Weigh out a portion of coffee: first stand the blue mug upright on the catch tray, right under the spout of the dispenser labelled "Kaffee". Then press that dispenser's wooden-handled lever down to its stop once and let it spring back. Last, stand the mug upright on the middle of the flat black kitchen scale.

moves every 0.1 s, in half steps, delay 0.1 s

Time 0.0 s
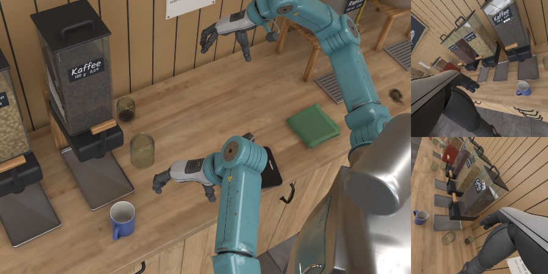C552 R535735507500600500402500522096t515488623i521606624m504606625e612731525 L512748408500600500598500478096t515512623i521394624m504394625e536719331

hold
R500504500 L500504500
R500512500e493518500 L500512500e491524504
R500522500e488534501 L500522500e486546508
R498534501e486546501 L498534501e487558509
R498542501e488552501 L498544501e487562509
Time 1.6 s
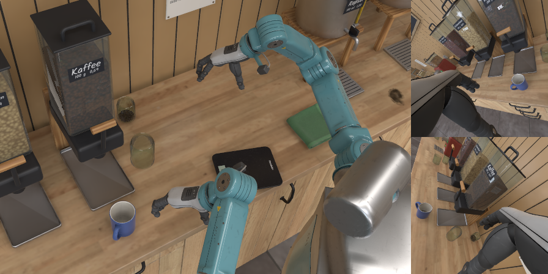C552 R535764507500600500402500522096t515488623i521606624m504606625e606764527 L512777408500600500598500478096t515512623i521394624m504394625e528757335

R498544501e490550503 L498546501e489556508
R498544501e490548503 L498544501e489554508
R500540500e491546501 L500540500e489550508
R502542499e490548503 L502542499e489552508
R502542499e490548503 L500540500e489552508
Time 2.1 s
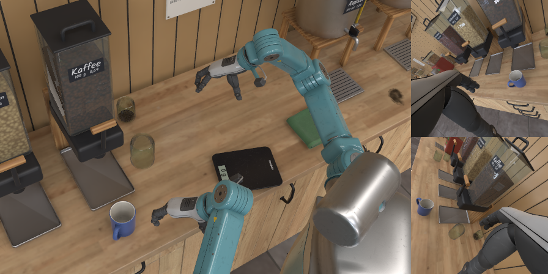C552 R535776507500600500402500522096t515488623i521606624m504606625e604778528 L512788408500600500598500478096t515512623i521394624m504394625e525772337

R500542500e490548503 L500540500e488552511
R501538502e487546502 L500538500e489550508
R503530500e487542502 L503532500e492538506
R502522499e486532498 L503522500e495524504
R502512499e490522500 L502510499
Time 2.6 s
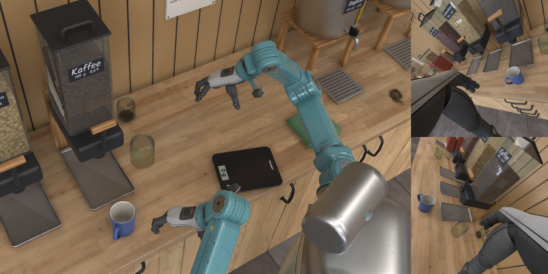C552 R535785507500600500402500522096t515488623i521606624m504606625e600789529 L512797408500600500598500478096t515512623i521394624m504394625e522783339

hold
hold
L503502500
R500502500
hold
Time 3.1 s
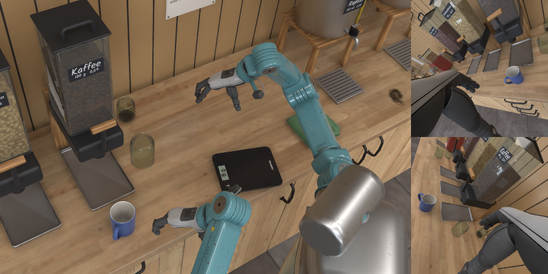C552 R535785507500600500402500522096t515488623i521606624m504606625e600790528 L512797408500600500598500478096t515512623i521394624m504394625e522783339

R494508495497504502500 L500502497
R485518486492508506500e511504505 L501502492e503492488
R472534476488514511500e515508507 L501500487e505488479
R464546467483518515500 L499500486e505486476
R458554464480522517500 L500500483e505488476
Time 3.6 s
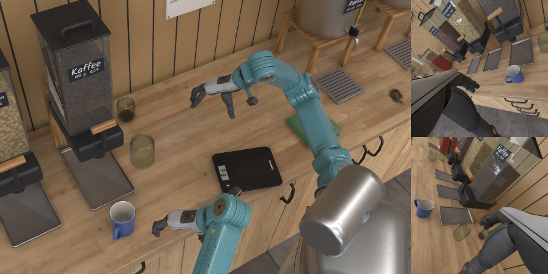C552 R530792502493599492405495532096t515488623i521606624m504606625e602793529 L512798406500600500598500478096t515512623i521394624m504394625e523781336

R456556460479524518500 L500500480e505490476
R455556459479524518500 L501500477e505494469
R455558459479524518500 L501500474e507490472
R454558457479524518500 L500500473e506494468
R454558457479524518500 L502502472e508494470
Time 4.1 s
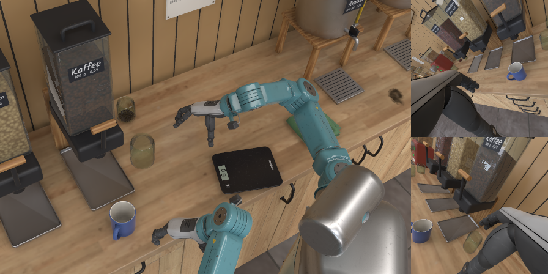C552 R518805491475594478415489551096t515488623i521606624m504606625e601799530 L512797400500600500598500478096t515512623i521394624m504394625e524779330

R456558457479524518500 L503502473e509492469
R455558459479524518500 L501500474e510490470
R454558457479524518500 L501500477e510492473
R455560456479524518500 L500500480e511490477
R455558456480524520500 L500500483e511490477
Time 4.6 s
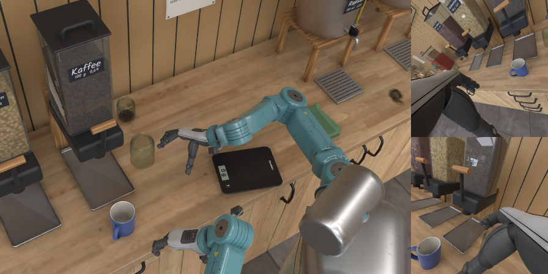C552 R504822478452582468432489573096t515488623i521606624m504606625e591809526 L513798393500600500598500478096t515512623i521394624m504394625e527777320

R454558457480524520500 L499500486e510490480
R454560457479526518500 L502500489e508492484
R454560457479526518500 L500500490e508492484
R459554461480522517500 L500500493e507492490
R464548464482520516500e462526466
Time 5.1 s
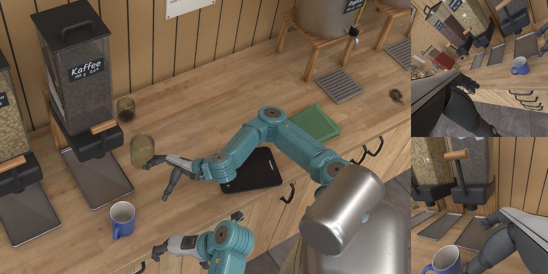C552 R492836467434567466450494586096t515488623i521606624m504606625e581820519 L513798390500600500598500478096t515512623i521394624m504394625e529775316

R469540468485518513500e459472478
R474532474488514511500e460444482
R481524484491510509500e468444486
R491512491e483472490
Re495492496
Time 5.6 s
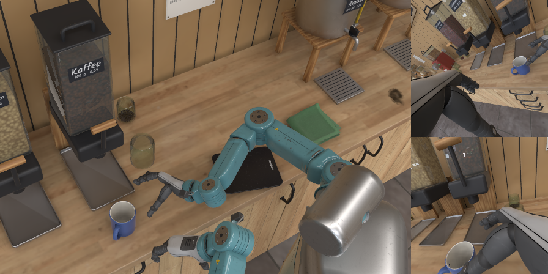C552 R485844460423556469462500592096t515488623i521606624m504606625e571814512 L513798390500600500598500478096t515512623i521394624m504394625e530774315

hold
hold
R490522497e490486493
R480544493e477472482
R473558490e465464469
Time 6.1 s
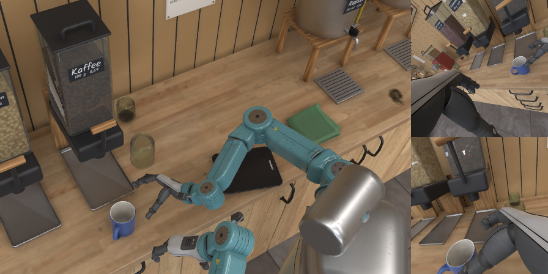C552 R483849460423556468462500592096t515488623i521606624m504606625e568811510 L513798390500600500598500478096t515512623i521394624m504394625e530774315

R469564488t500502501i500498501m500497500e460468460
R466556488t500505501i500495501m500495500e461480457
R466546488t500504501m500495500e468494459
R469536488t500506501i500494501m500495500e475506466
R472526488t500506500i500495500m500495500e482510471
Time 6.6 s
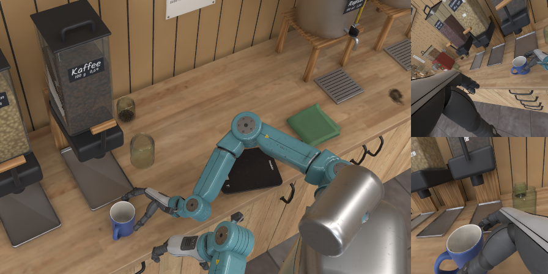C552 R474863456423556468462500592093t515493624i521600625m504601625e559807499 L513798390500600500598500478096t515512623i521394624m504394625e530774316

R479520491i500495500m500495500
R483514490t500504500i500496500m500495500
R489508495t500505500i500496500m500495500
Rt500506500i500496500m500495500
Ri500501500m500495500
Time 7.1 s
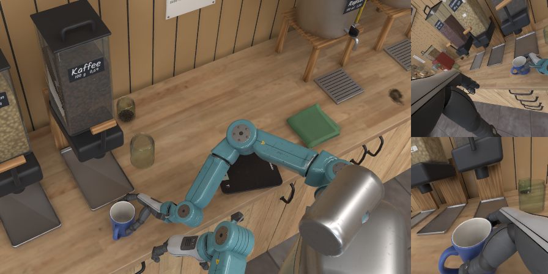C552 R470866455423556469462500592078t515500624i521594626m504594625e557810496 L513798390500600500598500478096t515512623i521394624m504394625e530774316

Rt500505500m500495500
Rt500506500i500496500m500498500
Rt501521500i500485501m500493500
Rt502534496i499476499m500488499
Rt502538495i499476499m500486499
Rt502538493i499475498m500485498
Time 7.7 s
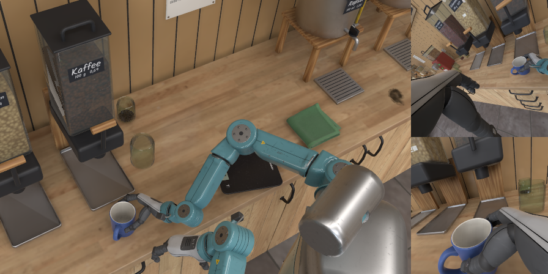C552 R470866455423556468462500592070t515505625i521591626m504591625e557810496 L513798390500600500598500478096t515512623i521394624m504394625e530774316

R500498500t502539493
R500488500
R500476500
R500464500
R502456499
R500458500
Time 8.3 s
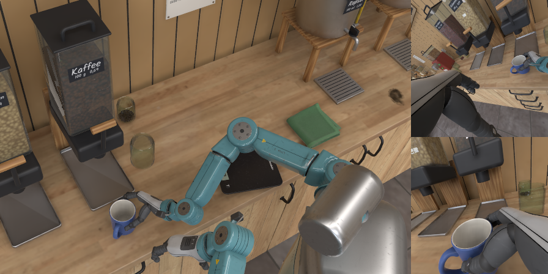C552 R470862455424556469462500592070t514506625i520590626m504591625e557807497 L513798390500600500598500478096t515512623i521394624m504394625e530774316

R500464500
R500478500
hold
hold
hold
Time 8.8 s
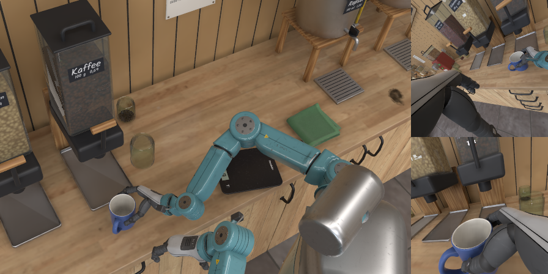C552 R470855455423556469462500592070t514506625i520590626m504591625e558803498 L513798390500600500598500478096t515512623i521394624m504394625e530774316

R497494512500508500500
R494488526500516500500
R496490532500526500500
R499498536500532500500
R490510547500534500500
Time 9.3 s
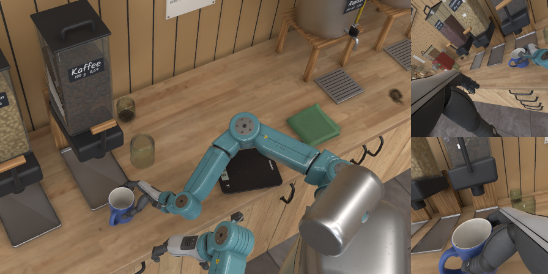C552 R469854462419556482479500598070t514506625i520590626m504591625e557804496 L513798390500600500598500478096t515512623i521394624m504394625e530774316

R479516563500534500500
R464518576500530500500t505539493
R453514581500522500500
R446510582500516500500
R448506578500514500500
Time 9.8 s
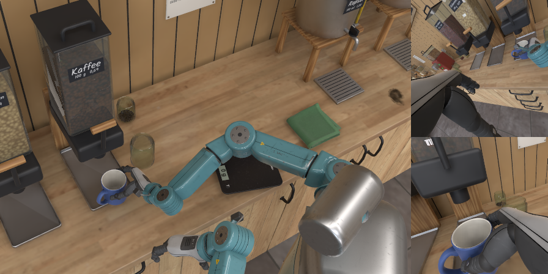C552 R460858480418557501502500600070t515505625i520590626m504591625e555808492 L513798390500600500598500478096t515512623i521394624m504394625e530774316

R452504570501510502500
R458506558501508502500
R470514540
R482524523500502500500
R493526510
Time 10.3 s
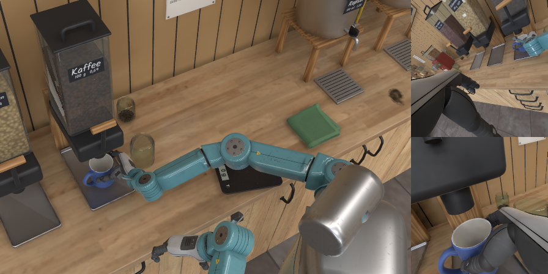C552 R448862496418556508510500600070t516505625i520590626m504591625e552814483 L513798390500600500598500478096t515512623i521394624m504394625e530774316

R497524502t502529496i500481499m500490499
R499514498t500510500i500494500m500496500
Rt500499500i500501500m500501500
Rt500499500i500502500
Rt500499500i500502500m500502500
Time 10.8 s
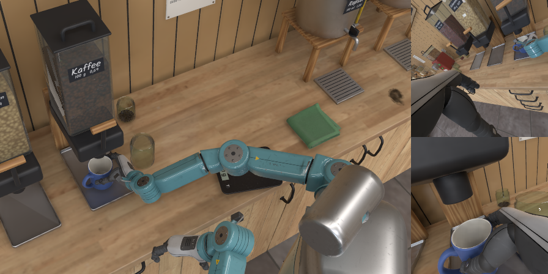C552 R448865496418556508510500600075t515502624i521592625m504592625e551817482 L513798390500600500598500478096t515512623i521394624m504394625e530774316

Rt500499500i500502500m500503500
Rt500494500i500505500m500506500
Rt500489499i500508500m500510500
Rt500486498i500508500m500511500
Rt500491499i500507499
Ri500505499m501504500
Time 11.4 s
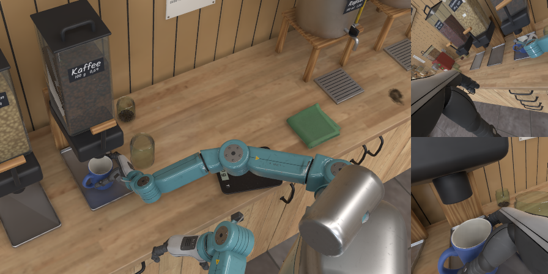C552 R448865496418556508510500600096t515490623i521602625m503604625e551817482 L513798390500600500598500478096t515512623i521394624m504394625e530774316

hold
hold
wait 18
R501498502
R512486499
R523470498
